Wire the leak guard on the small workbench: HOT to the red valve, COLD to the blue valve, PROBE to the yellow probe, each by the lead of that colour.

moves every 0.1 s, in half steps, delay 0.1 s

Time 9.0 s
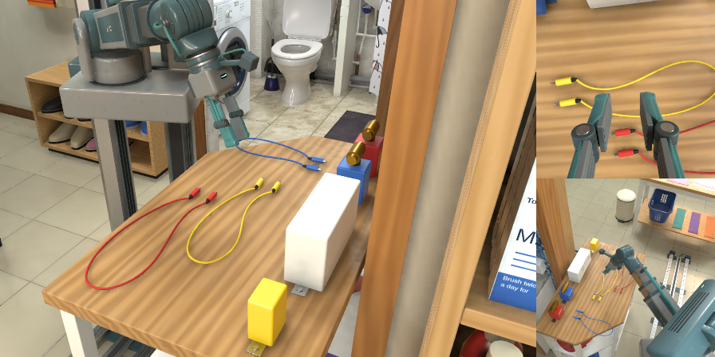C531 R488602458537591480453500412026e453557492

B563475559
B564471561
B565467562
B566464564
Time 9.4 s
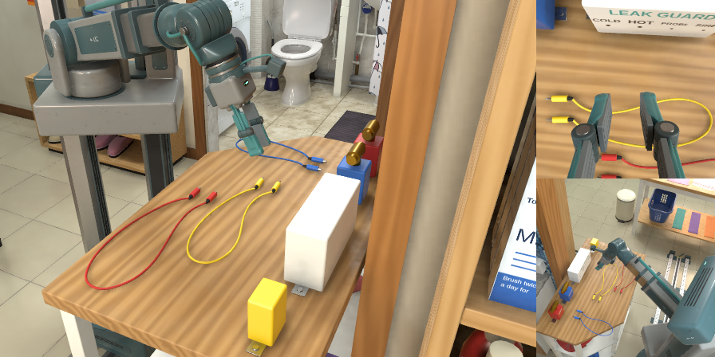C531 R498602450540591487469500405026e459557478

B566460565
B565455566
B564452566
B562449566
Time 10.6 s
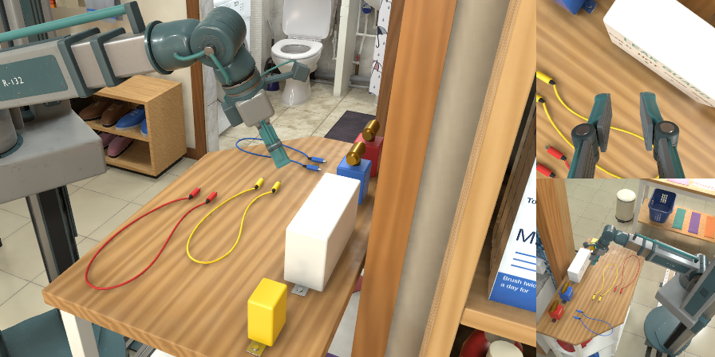C531 R505602441541591511526500403026e459557442

B529440558
B525443556
B522446554
B519448552
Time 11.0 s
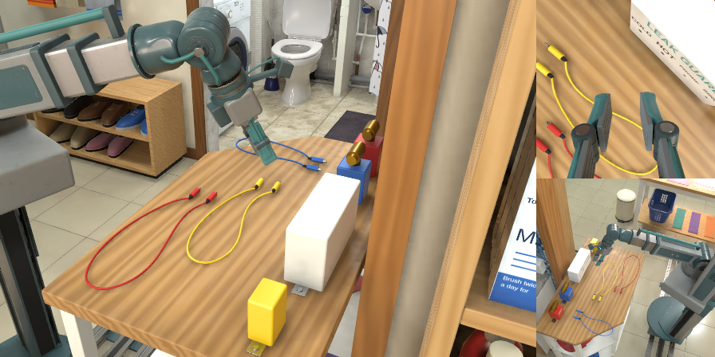C531 R499602444539591517539500408026e454557438

B515450549
B512454546
B510458543
B508461540
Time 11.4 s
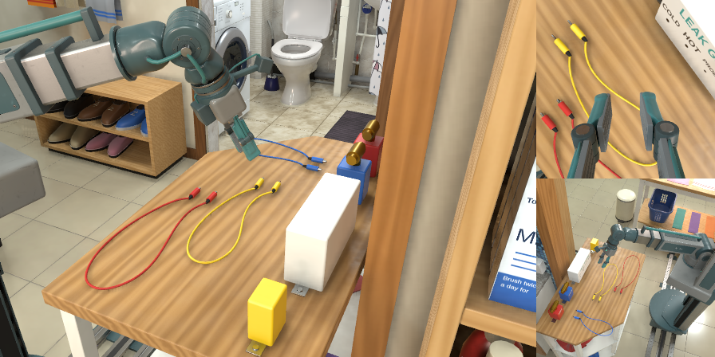C531 R491602448536591522552500414026e447557435

B506464537
B504468534
B503472530
B502476526
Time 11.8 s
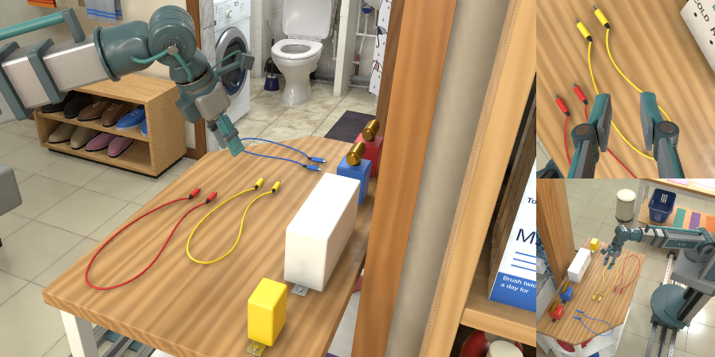C531 R484602452534591526560500420026e441557435

B502480522
B501483519
B500487515
B500490511
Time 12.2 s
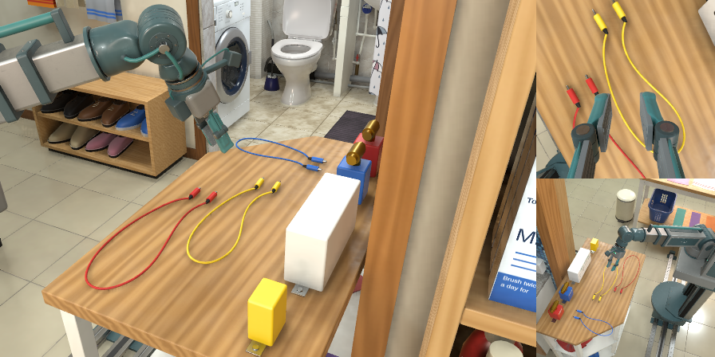C531 R479602454532591528565500424026e437557435

B500494507
hold
hold
hold
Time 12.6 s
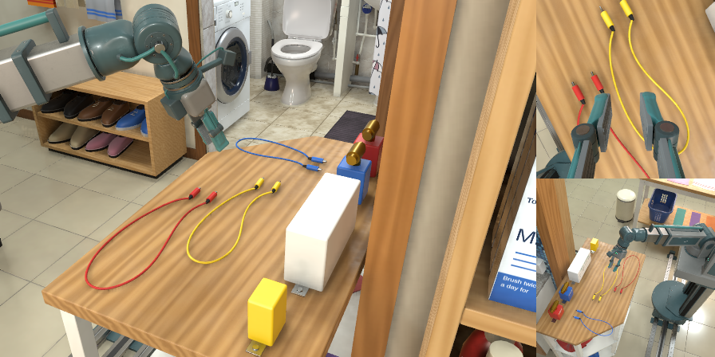C531 R477602455532591528566500425026e435557435

hold
hold
hold
hold
R492516504500490500500
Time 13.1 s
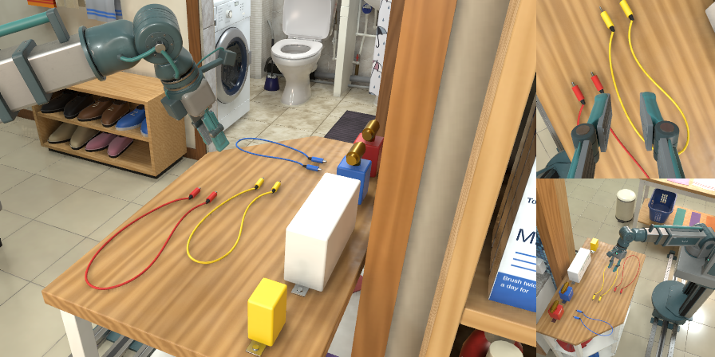C531 R477602455532591528566500425026e435557435

R483534507500480500500
R476552508500466500500
R473560509500458500500
R473564509499454502500
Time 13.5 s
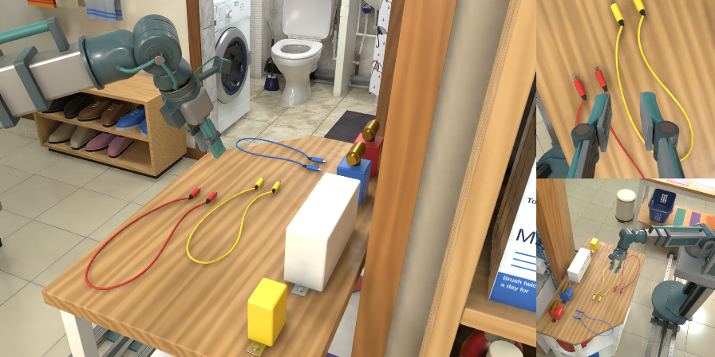C531 R475607456528591531574500433026e435560434

R475564510497452501500
R480564510497456501500
R486558510498462499500
R491542507500476500500
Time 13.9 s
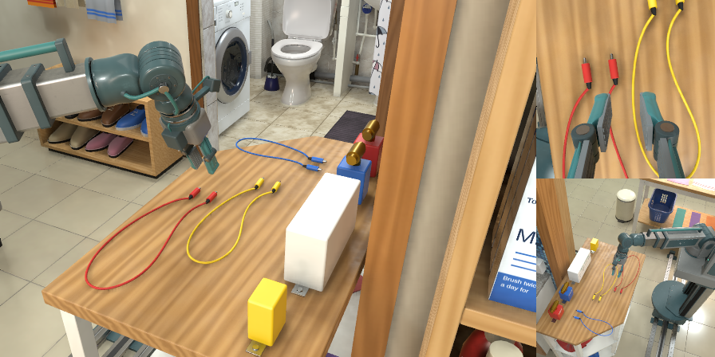C531 R471617458519591537588500453026e435568433

hold
hold
hold
hold
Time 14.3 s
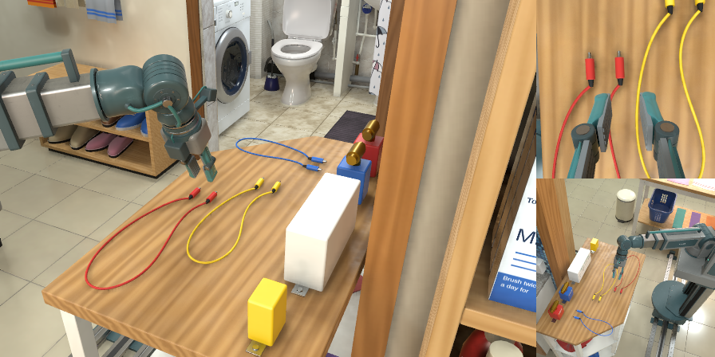C531 R470621459517591538592500460026e436572433

R501518509
R502538518
R504558529500498500500
R507568534
R506572536
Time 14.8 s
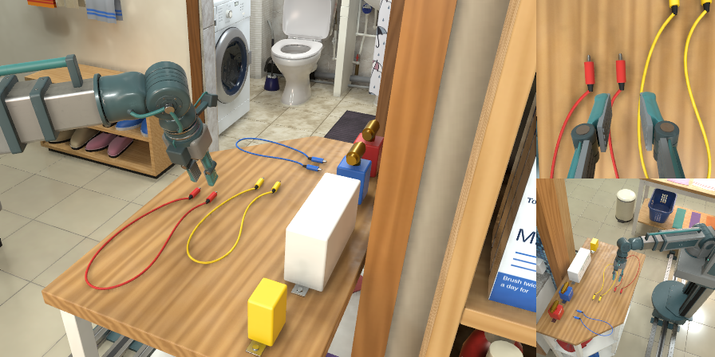C531 R471625461516591538592500461026e437576435

R507572534
R507562528
R505548521
R503528514
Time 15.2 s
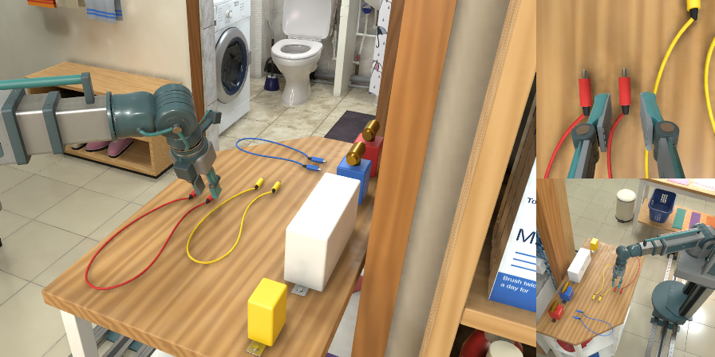C531 R472637466516591538592500461026e438585439

hold
hold
R500500500499500502474
hold
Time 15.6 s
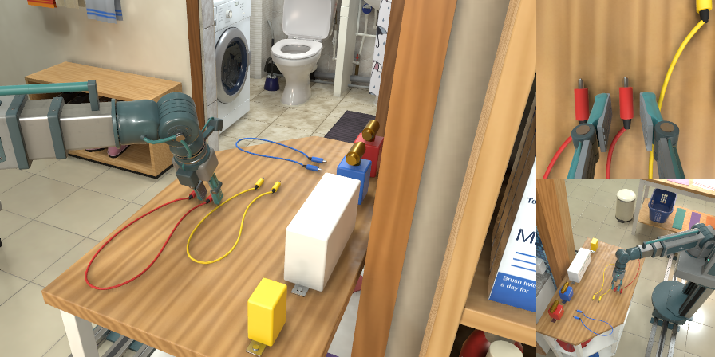C531 R472640468516591538592500461026e438588440

hold
hold
hold
hold
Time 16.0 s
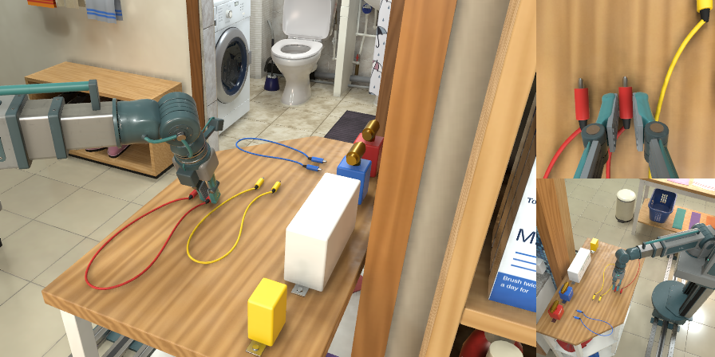C531 R472640468515591538592501461012e439588441

hold
hold
R505478498500504500500
R511458493500510500500
R519446488500524500500
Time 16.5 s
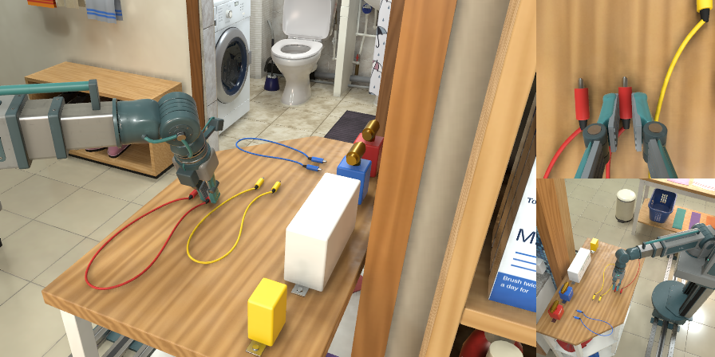C531 R472640468516591538592501461011e439587441

R525450484500536500500
R531460479501544498500
R534470476501550498500
R537476475501550498500
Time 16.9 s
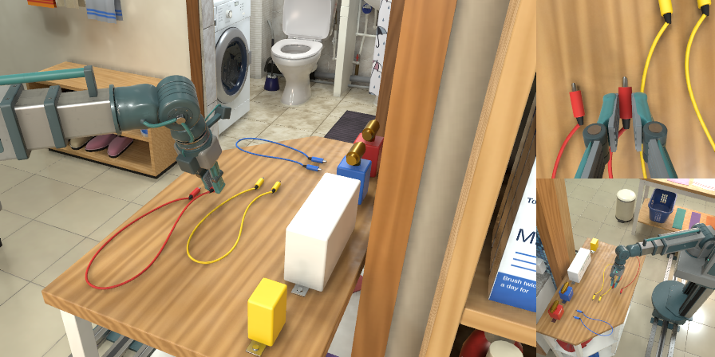C531 R476632466521591535585501447011e439581440

R537482473500552500500
R538486471498552499500
R540490472498552499500
R540492472500550500500
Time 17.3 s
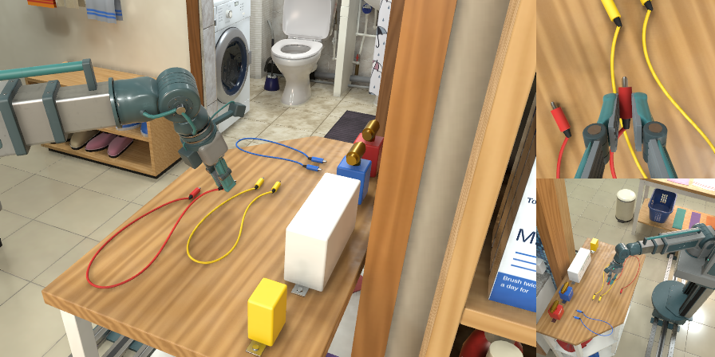C531 R481629462530591528567500426011e440578440

R540494472500550500500
R541494470500550500500
R541496470500552500500
R541498470500552500500
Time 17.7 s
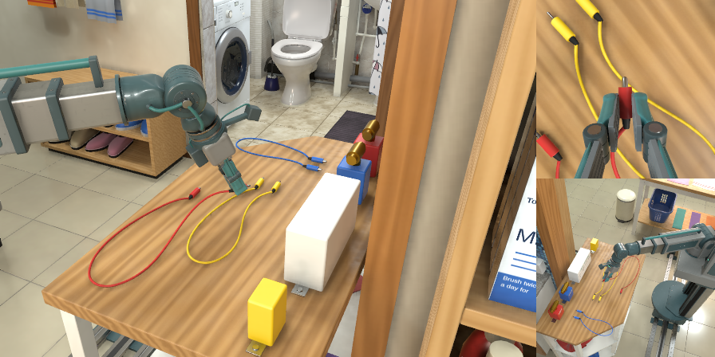C531 R488627457536591519544500410011e442577441

R541500470500552500500
R541500470498550499500
R540500472498550499500
R540502472498550499500
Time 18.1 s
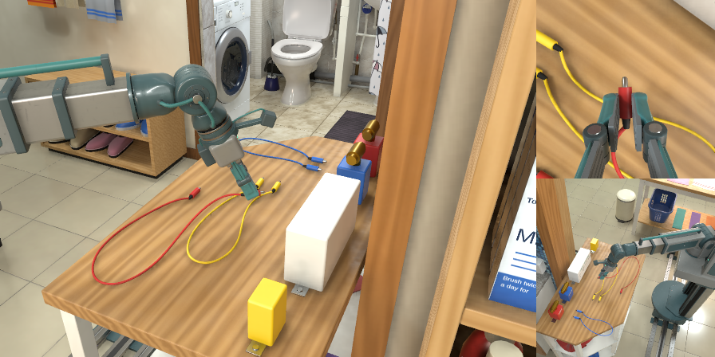C531 R494627452540591508518501402011e447577442

R540504472500552500500
R540506472500552500500
R540508472500552500500
R542510473500552500500
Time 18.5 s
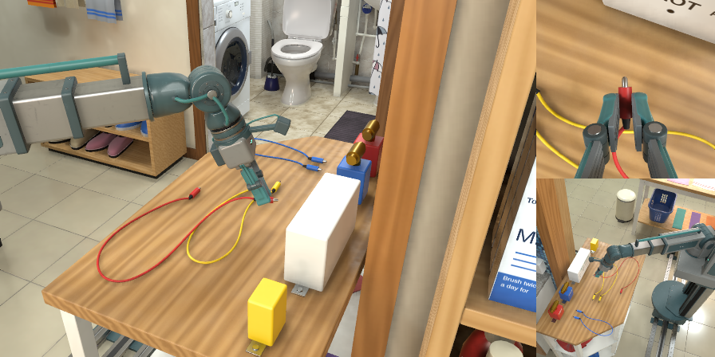C531 R500628448540591496490500400011e453577444

R544510471500550500500
R548510473500540500500
R548510473500528500500
R537508481
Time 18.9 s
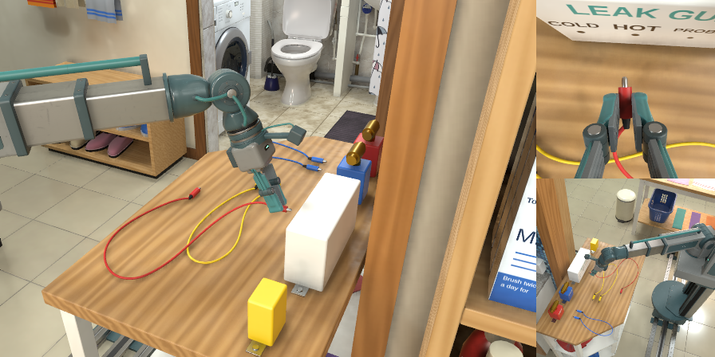C531 R508629443538591485462500407011e463579446

R521504489
hold
hold
hold
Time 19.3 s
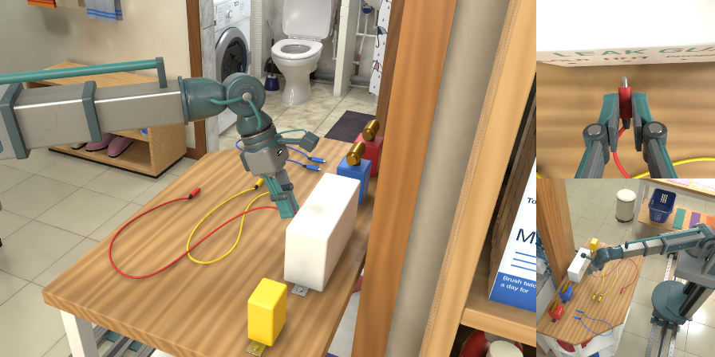C531 R512630441537591483458500409011e466579445

hold
R503500497
R506502494500502500500
R512502491
R512502491
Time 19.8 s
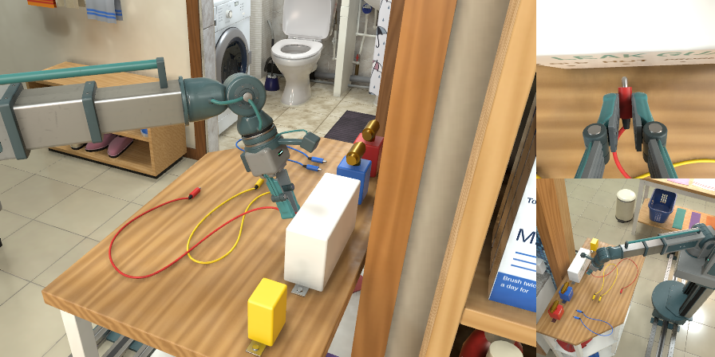C531 R513630441537591483458500409011e467579445

R513500492
R513500492
R513500492
R515500493
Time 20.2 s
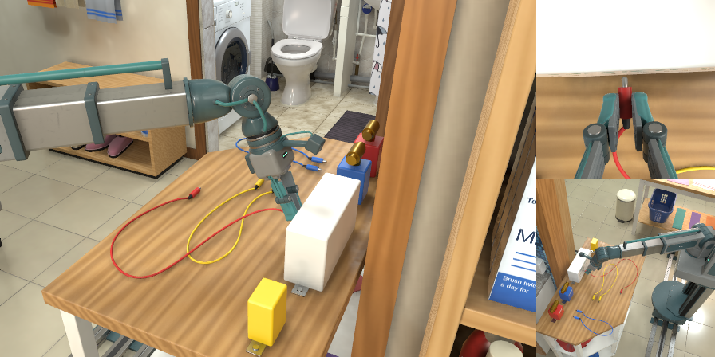C531 R514630439537591483458500409011e468580444

R515500493
R518500492
R518500492
R520500490
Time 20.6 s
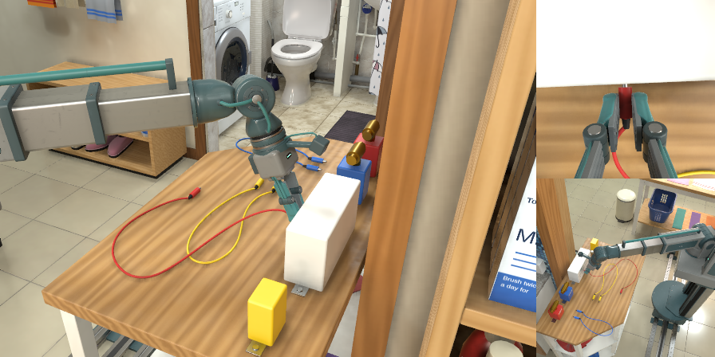C531 R516630439536592483457500410011e470579443

R520500490
R520500490
R512502496
R507500498
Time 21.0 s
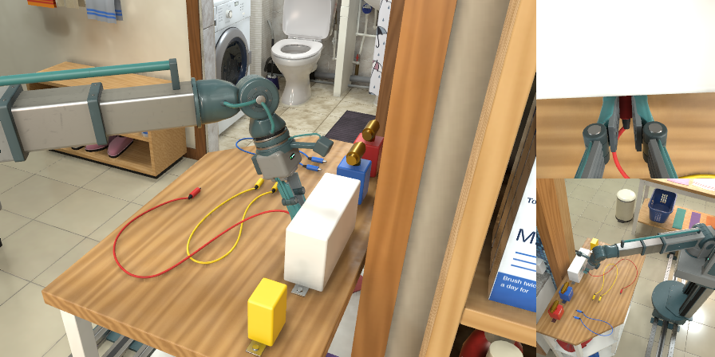C531 R517630438535592484458500409011e472579443

R502500501
R497500503
R495500502
R495500502
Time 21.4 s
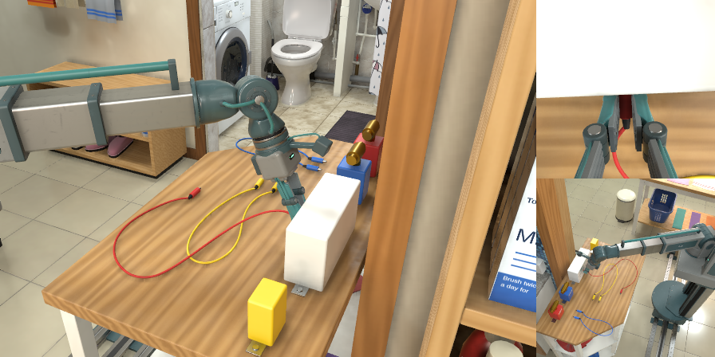C531 R517631438536592483457500410011e471579443

hold
hold
R500500500500500500500
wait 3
R499500502500500500515
hold
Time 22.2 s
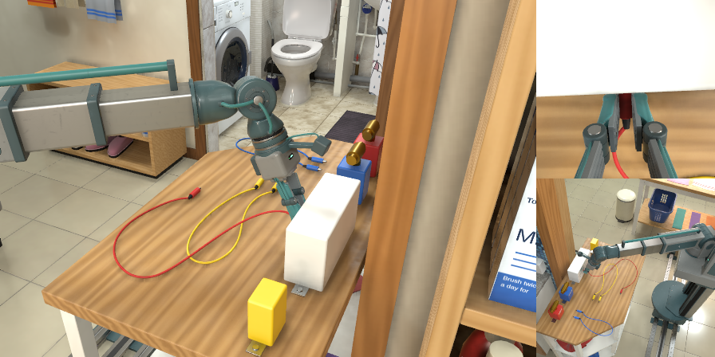C531 R517631438537591483457500409011e471580443

hold
hold
hold
hold
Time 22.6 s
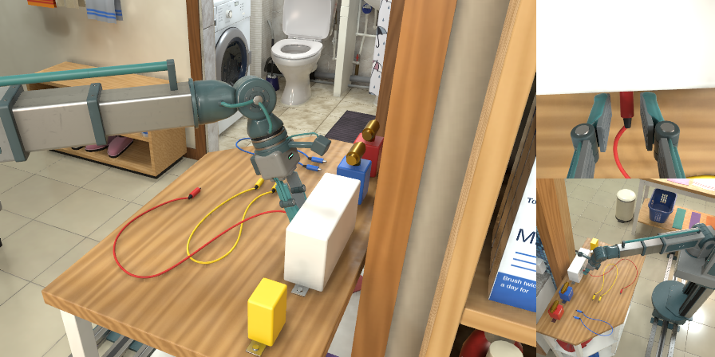C531 R517631439537591483457500409026e471580443

R496492501
R482474508499500502500
R467458516499494502500
R451450525499480502500
R442454530500466500500
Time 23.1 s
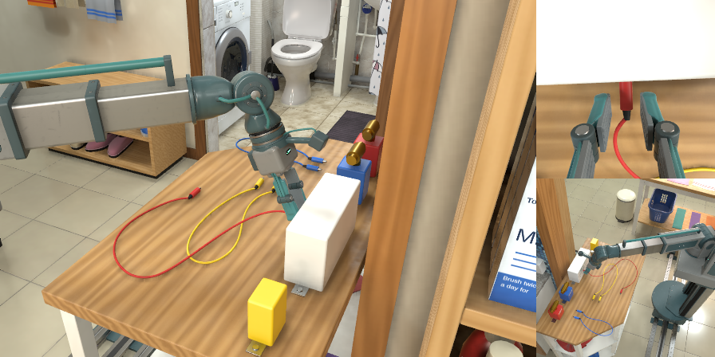C531 R514627440537591483459500409026e467575445

R440464531500456500500
R440474531500452500500
R442484532500450500500
R442488532500450500500
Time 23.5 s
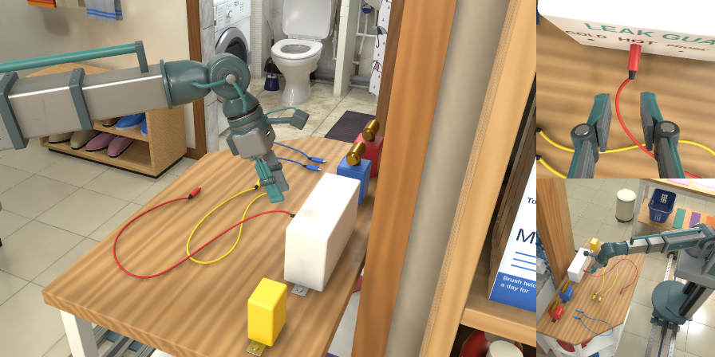C531 R506621444539591490477500403026e459572444

R442490530500450500500
R442492530502450501500
R440494529502450501500
R440496531502450501500
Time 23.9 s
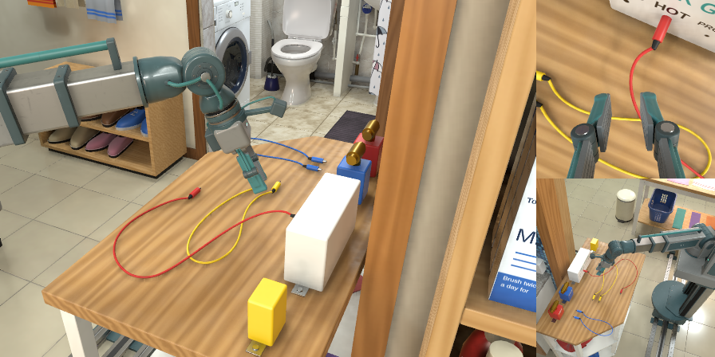C531 R496619449541591501504500400026e449570443

R440496531500450500500
R442498532500450500500
R442500532500450500500
R442502532500452500500
